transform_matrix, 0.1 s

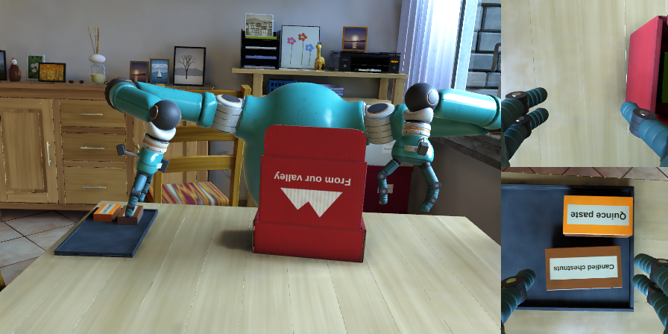R 492 -384 47, 6 -34 -94, -97 -22 2, 100, tips 0 -60 146, 12 58 147, -12 58 147. L 496 257 107, 26 -9 -96, 2 -99 10, 74, tips 0 46 145, 12 -45 146, -12 -45 146. Base. Camera 1553 61 422, -96 -14 -24, -15 99 3
right matrix: 0.216 -0.975 0.059 0.492 -0.914 -0.223 -0.340 -0.384 0.344 0.020 -0.939 0.047; gripper: 0.100; thumb: 0.000 -0.060 0.146; index: 0.012 0.058 0.147; middle: -0.012 0.058 0.147
left matrix: 0.965 0.019 0.262 0.496 0.045 -0.995 -0.094 0.257 0.259 0.102 -0.960 0.107; gripper: 0.074; thumb: 0.000 0.046 0.145; index: 0.012 -0.045 0.146; middle: -0.012 -0.045 0.146
base: 0.000 0.000 0.000

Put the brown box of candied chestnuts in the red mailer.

right matrix: 0.213 -0.975 0.058 0.492 -0.915 -0.220 -0.339 -0.384 0.343 0.019 -0.939 0.032; gripper: 0.101
left matrix: 0.965 0.019 0.262 0.496 0.045 -0.995 -0.093 0.257 0.259 0.102 -0.960 0.107
